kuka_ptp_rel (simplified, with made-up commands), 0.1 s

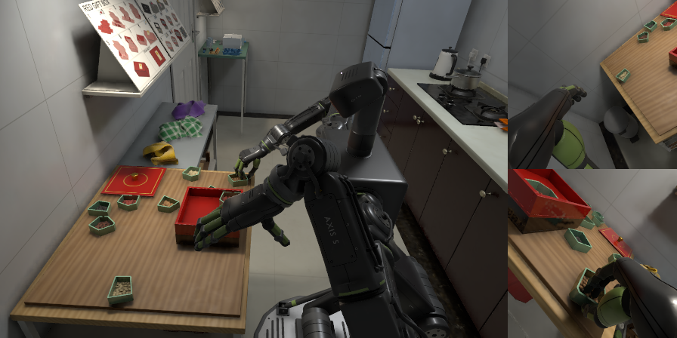R joints 70 110 -98 136 56 -18 24, 329 -349 37, 22 8 -97, 91 34 23, 14, tips 15 32 125, 24 61 125, 6 61 125, -10 40 66, -21 40 59. L joints 128 81 -69 125 103 -108 46, 300 328 343, -1 1 -100, -100 0 1, 96, tips 15 30 113, 21 -123 113, 4 -124 114, -12 -124 110, -29 -119 91. Torso joints 335. Base. Camera 282 786 798, 1 -84 -54, -100 -4 4

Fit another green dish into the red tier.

R: GRIP(14.1)
